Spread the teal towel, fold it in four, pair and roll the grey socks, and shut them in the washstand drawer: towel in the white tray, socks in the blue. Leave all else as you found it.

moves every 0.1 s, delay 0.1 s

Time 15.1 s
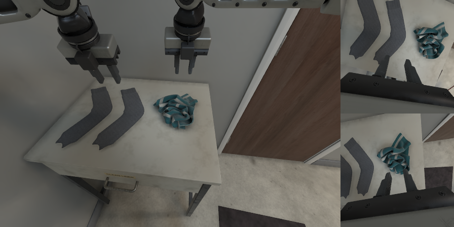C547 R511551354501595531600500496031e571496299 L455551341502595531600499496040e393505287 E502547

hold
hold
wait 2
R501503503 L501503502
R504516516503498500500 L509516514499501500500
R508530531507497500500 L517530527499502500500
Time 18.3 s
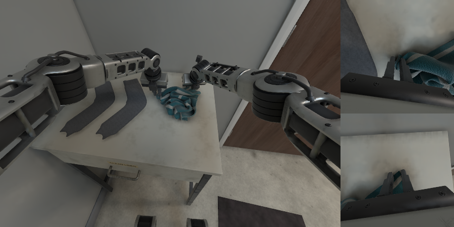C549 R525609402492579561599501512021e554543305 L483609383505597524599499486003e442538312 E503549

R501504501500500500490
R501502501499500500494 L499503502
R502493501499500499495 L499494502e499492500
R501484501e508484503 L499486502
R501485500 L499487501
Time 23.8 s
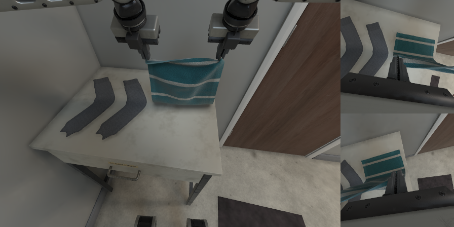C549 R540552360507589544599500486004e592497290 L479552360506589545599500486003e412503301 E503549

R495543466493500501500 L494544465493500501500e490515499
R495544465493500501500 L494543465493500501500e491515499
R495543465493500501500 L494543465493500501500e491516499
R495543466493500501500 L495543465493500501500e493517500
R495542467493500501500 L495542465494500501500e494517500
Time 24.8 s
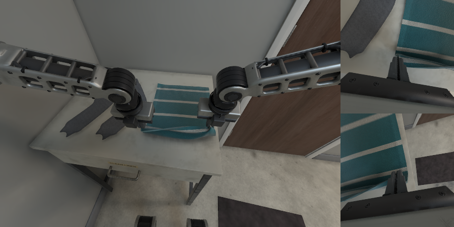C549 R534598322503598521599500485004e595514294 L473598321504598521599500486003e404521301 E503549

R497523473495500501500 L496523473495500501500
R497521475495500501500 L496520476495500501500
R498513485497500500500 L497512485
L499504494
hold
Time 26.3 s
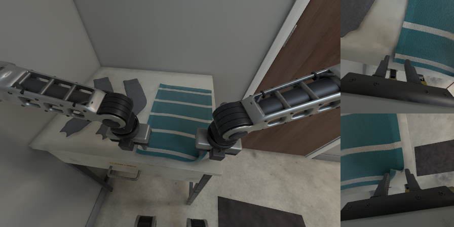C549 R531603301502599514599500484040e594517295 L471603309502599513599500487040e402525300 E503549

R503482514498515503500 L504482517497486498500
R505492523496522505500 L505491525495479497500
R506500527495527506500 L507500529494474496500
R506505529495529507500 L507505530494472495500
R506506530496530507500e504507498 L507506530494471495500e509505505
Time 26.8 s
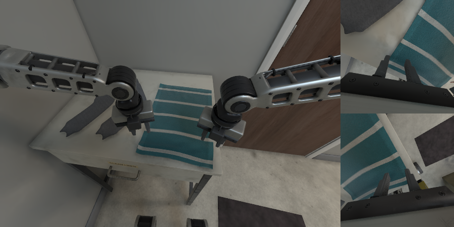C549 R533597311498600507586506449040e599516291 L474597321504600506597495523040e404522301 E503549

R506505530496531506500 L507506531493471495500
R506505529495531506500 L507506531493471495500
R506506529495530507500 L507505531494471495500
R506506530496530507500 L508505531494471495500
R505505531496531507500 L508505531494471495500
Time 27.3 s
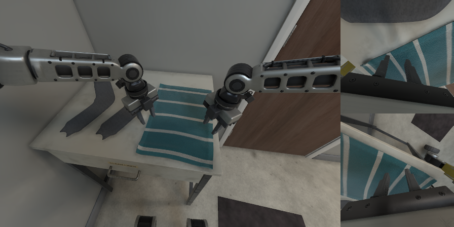C549 R536601329487599502537507408040e601522291 L478601339513599497566493575040e411528305 E503549

R505505530496530507500e495506504 L508505531494471495500
R505506529496528506500 L507506530494472496500e516507506
R505507526496526505500 L506507527495475496500e516506506
R504510520497520504500 L505510521497481497500
R503513513498513503500 L503514513498488498500
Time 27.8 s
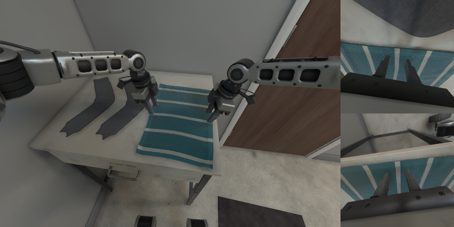C549 R539604343478597503491501400040e598524293 L482604353522597495526499597040e418531308 E503549

R501515507500506502500 L502515507499494499500
R500516502 L501515502
R500511500500500500500 L500510500
hold
hold
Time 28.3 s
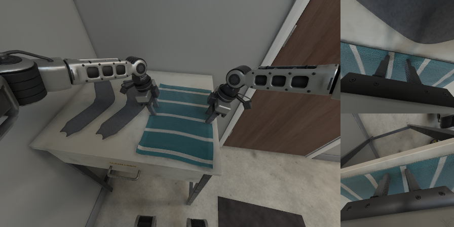C549 R539610346476597504482500402040e597529294 L482610356524597496518500598040e422536309 E503549

hold
R500503500500500499490 L499503500500500500490
R500502500500500500490 L500503501500500500490
R500503500500500500490 L500502501499500500490
R501503501500500500490 L500502502500500500490
R501502501500500500490 L500503501500501500490
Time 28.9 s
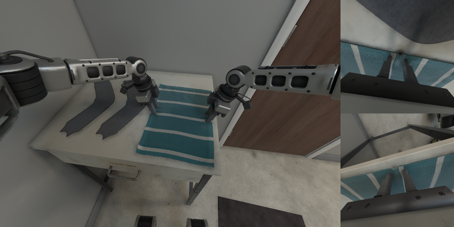C549 R539610346476597505482500402020e597529294 L482610356524597496517500598020e422536309 E503549

R501501501500499500490 L500501501500501500490
R501491501499499500495 L500491501500500500495
R501482501499500499495 L500481501500500500495
R500484501 L500484500
R500493500501500500500
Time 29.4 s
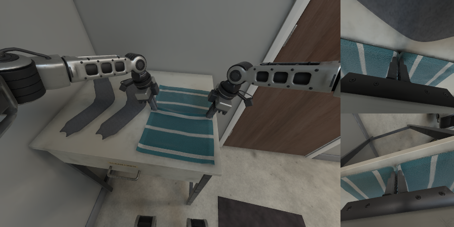C549 R539606346476597504482499402004e597527293 L483606357524597496518500598005e421534308 E503549

hold
R500500500500500500490
L500499500500500500490
hold
hold
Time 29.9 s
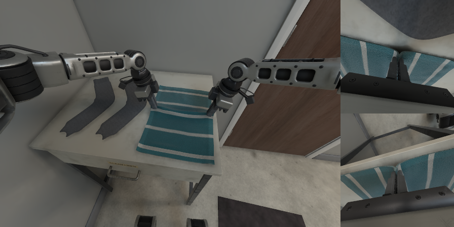C549 R539604346476597504482500402004e598526293 L482605357524597496518500598004e421534308 E503549

hold
R500479507502500500500 L500479507502500500500
R501458515504499499500 L501458513504500500500e499476501
R502448518506499499500 L501448516506499499500
R502450518506499499500 L501450516506499499500
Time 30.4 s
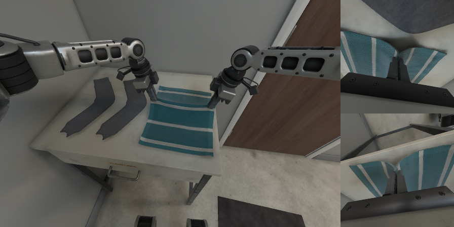C549 R540594350477597508483504402004e598523293 L483594360524597500518496598004e421530309 E503549

R502451519506499499500 L501451517506499499500
R502450521506499499500 L502451519506499499500
R503451523507500499500e492479501 L503452520507499499500
R503453524507500499500 L503453522508499499500e511478501
R503457521507499499500 L503456520507499499500e512477500
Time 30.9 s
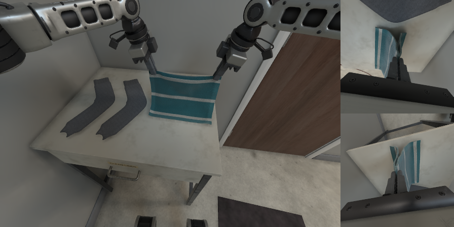C549 R541566361478596519484516403004e596511293 L484566370526596512515484597004e422517309 E503549

R502464517507499499500 L502463515507499499500
R501482505506499499500 L501482503505500499500
R498500492 L499501491503500499500
R497517476 L496517477
R495526464499500500500 L494526465499500500500
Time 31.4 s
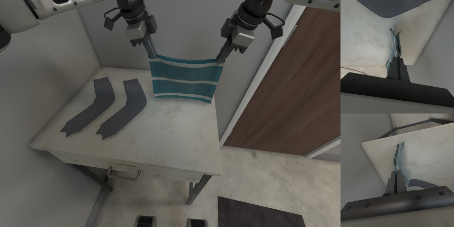C549 R541556364479594527486525404004e595506292 L484556372528594520514475596004e423511308 E503549

R494528457498500500500 L494527457498500500500
R493525454497500500500e518503485 L493526454498500500500e470504487
R493525454e516502486 L493526454498500500500
R493527456e514505488 L493527455498500500500
R493531458499500501500e511509491 L494531457
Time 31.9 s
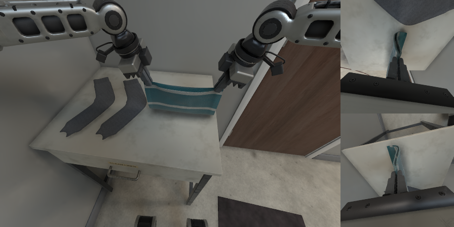C549 R538570340479595525486522403004e605509284 L480570349527594518514478596004e406514301 E503549

R494533461 L494532461
R495526470 L495526470
R497518479 L496519479
R497515484 L497516484
R496516484e503518500 L498515484
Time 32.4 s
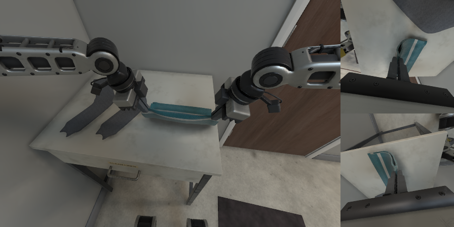C549 R535584324479595524486521403004e610513281 L478584332527595517514479597004e397519296 E503549

R496516483e507542497 L498515484
R498516483e508557492 L497515484e498504498
R499516484e505556489 L497516484e495506498
R498515484e501548488 L497515483
R497516483e499542487 L496516482
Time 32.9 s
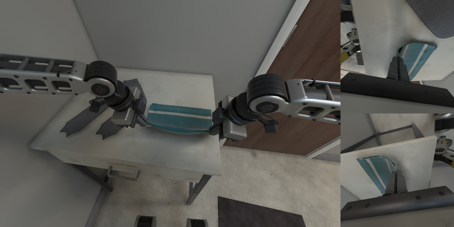C549 R533592315479595524486521403004e613535278 L476593323527595517514479597004e395522294 E503549

R497521479e497544483 L496521479
R496527474501500499500e496546478 L496526475501500500500
R496528473502500499500e496541476 L496527474502500500500
R496524477503500500500e497531477 L497524477503500500500e494524492
R497515486502500500500e498518485 L498515486e495521493
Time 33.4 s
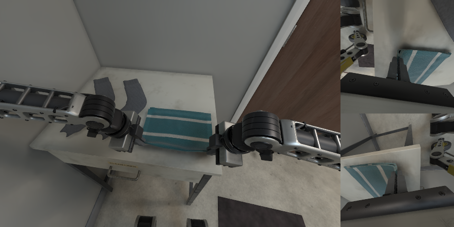C549 R532605302479594526486523404004e612558268 L474605311527594519514477596004e392529291 E503549

R499506494 L499505496
hold
hold
R500500499500500500540 L500500499500500500540
R500500498499500500540 L499500497e498504497
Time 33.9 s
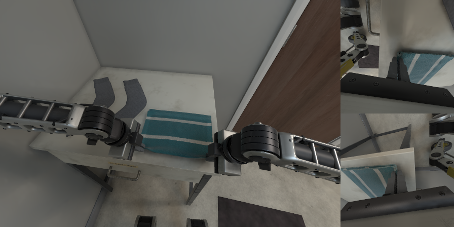C549 R531608300479594527486524404004e611562264 L474608309527594520514476596004e391534290 E503549

R499500493497500500540 L499500493497500500500e497506496
R498498488494500501500e498504499 L498498488493500501500e498504497
R497491485490500502500e497504501 L498491485490500502500
R497484485487499502500e496501505 L498484486488501502500
R497478491489494500500 L501479499489504503500
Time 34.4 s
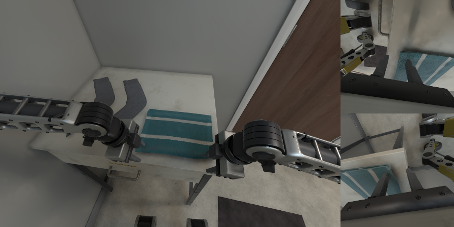C549 R530605294478596516485513402047e611563264 L473605303526596509515487598044e390535289 E503549

R497477498493489498500 L505477514492508504500
R496484503498482496500 L510483530496513506500
R494492505503476494500 L513491541500518507500
R493497506506473494500 L515497547502521507500
R493499507507471493500 L516499550504521507500
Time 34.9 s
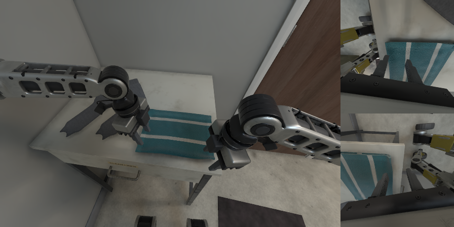C549 R528596294482598504517507402047e606561273 L478597316516599495537498593044e399529297 E503549

R493500507507470493500 L516500551504522507500e540495522
R492500507507470493500 L516500551504523506500e541494519
R490501508506471494500 L517501546505524506500e541498515
R487503509505472494500 L520503540505525505500
R483505510504474494500 L524506530505528504500
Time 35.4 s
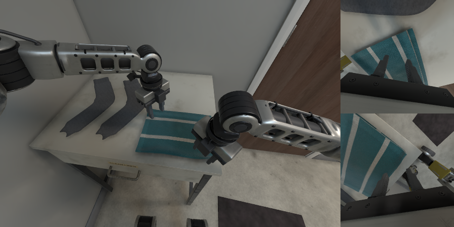C549 R523597298491599509567513427047e598560282 L487597342502600498573499569044e421527309 E503549

R480507511502475494500 L527509521505530503500
R477508511501476494500 L529510515505532502500
R476509511501477494500 L531510512505533501500
R476509512501478494500 L531511510505532500500
R478510512501480495500 L528512509504529500500e528506500
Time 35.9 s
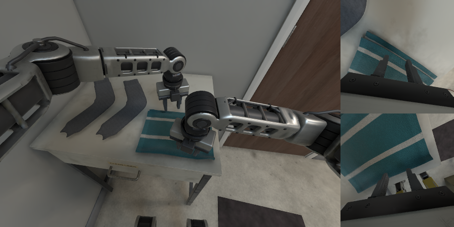C549 R512602304498600510594505465047e585559292 L503602352500600506598499518044e441531312 E503549

R483512508500484497500e480497510 L522513507503523501500
R489514505500489498500 L515514505503516501500
R494516503 L508517502502508500500
R497517501500498500500 L502517500
R500511500 L500510500500501500500
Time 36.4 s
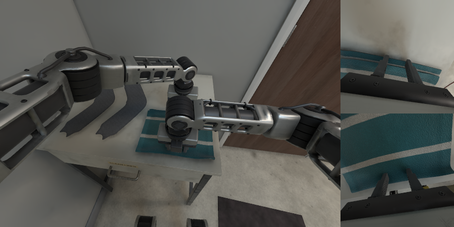C549 R505609308501600510599500486047e576559295 L511610355501599510599500487044e452536311 E503549

L500504500
L500503500
hold
R500502500500501500490 L500502500500499500490
R500502500500501500490 L500502500500499500490
R501502500500500500490 L501502500500500500490
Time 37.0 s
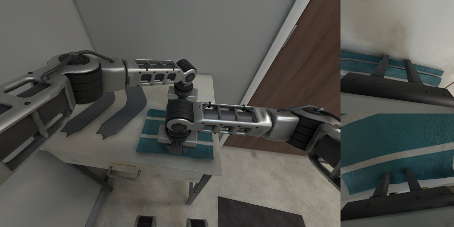C549 R505610308501599510599500486037e576559296 L511610355501599511599500486043e452537311 E503549

R502502500500500500490 L501502500500500500490
R502502500500500500490 L501502500500500500490
R503502500500500500490 L501502500500500500490
R503502499499501500491 L501502500499500500490
R504495499499501499491 L502495500499500500493
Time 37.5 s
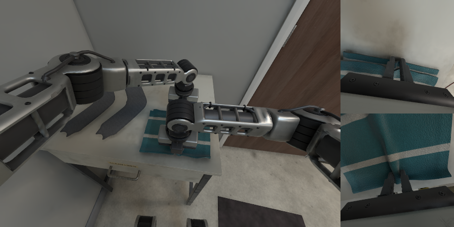C549 R505610308501599511599501487017e576559295 L512610355501599511599500486015e453537311 E503549

R505485499500500499494 L503485499500499500494
R503484500500500500494 L503484499
R502492500500500500495 L501491500
R500498500500500500495
R500500500500500500495
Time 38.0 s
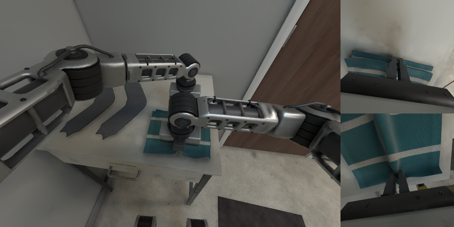C549 R506605308501599510599500487009e577557296 L513605354501599511599500486005e453534311 E503549

R500499500
R508487499500501498500 L508487498500501498500
R518470498499501496500e510473508 L519468496499501496500
R525459496499500495500e517454511 L525456495499500495500
R527456496499500494500e516443510 L526455495499500495500
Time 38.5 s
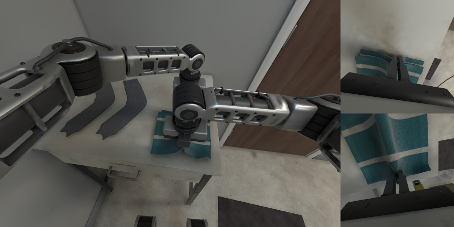C549 R511596307505599510599497486009e579552297 L518596353505599510599496486005e454531311 E503549

R526455496499501494500e517441505 L527455495499500494500
R526455496498501494500 L526455496499500494500
R521463496498500495500e511456497 L520463497500500495500e508490497
R513476498499500495500e505465497 L513476498500500496500e505488499
R498494501500500496500 L499495500499500497500e493493500
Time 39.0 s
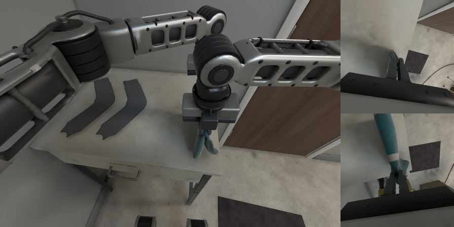C549 R524575305514599508598487486009e588526299 L531575351515598509598486486005e459523311 E503549

R484512503 L484512503499500498500
R470521505499500498500 L469522506499500498500
R460524506500500497500 L460524507500500498500
R456525506500500497500 L457524506500500497500
R457525506500500497500 L457525506499500496500e456514499
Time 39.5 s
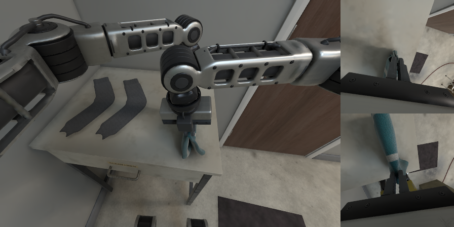C549 R511582307520598507597481486009e575524304 L518582353519598508597482486005e447524312 E503549

R459527506500500497500e452512505 L458528506499500496500e460512497
R460529506500499497500 L460530506499500497500e463516493
R462530505500499497500 L463530505499500497500e470518493
R466530505500500497500 L467530505499500497500e473518491
R471528504500500498500 L471528504500500497500e478515492
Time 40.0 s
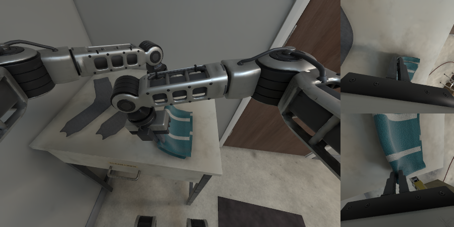C549 R489597310526596507596475486009e548532306 L496597356526596506596475486005e427533310 E503549

R476526503500500498500 L476526503500500498500
R484518502 L484517502500500499500
hold
hold
L501500500
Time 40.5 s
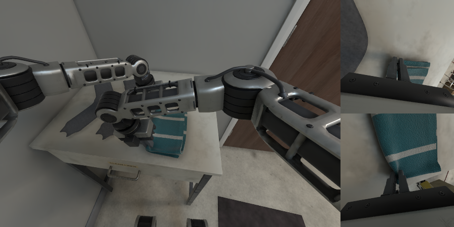C549 R480607311529596507595472486009e535539303 L487606358528596506595473486005e419538307 E503549

hold
R500500501500500500531 L499500500500500500533
R499500501 L499500500
L497499501500500501500
R497500500 L492498502501500504500
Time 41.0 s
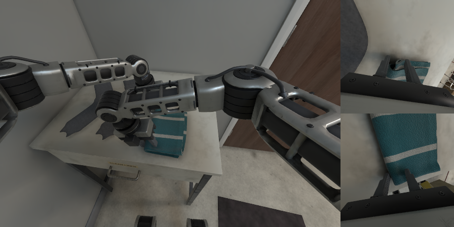C549 R480607312529596507595473486040e535538303 L487607358528596506595473486038e419538307 E503549

R495499500500500502500 L487494504501500507500
R491498501500500505500 L484486506501500511500
R487495501501500508500 L483478508502498513500
R485488499502500511500 L482475506501492512500
R488481498502500512500 L479477501499485508500
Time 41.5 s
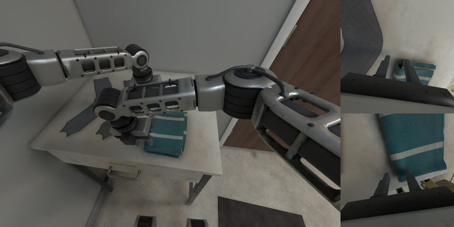C549 R475605312520598507597481486040e535539303 L479599361511599509599490488038e420533308 E503549

R496476496501502510500 L472485494498477504500e484486495
R506476495501506508500 L466493489498470501500e475489491
R518482496500511506500 L463497486497467500500
R529489498499515504500e534497504 L463499484497466499500
R535493500499517502500e537497502 L464499484497466499500
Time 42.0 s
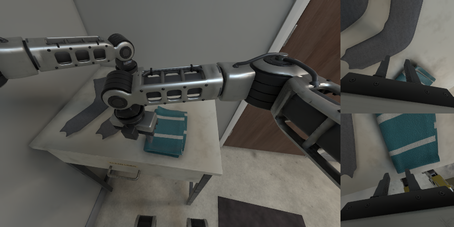C549 R479593310505600508596497474040e546535306 L462593356502600508593495538038e410526305 E503549

R538496500498518502500e539498500 L463500483497466499500
R539497500498519502500 L462500484497466499500
R539496500498519502500 L463499484497466500500
R539497500498519501500 L463499484497466500500
R540497500498519501500 L462500484498469500500
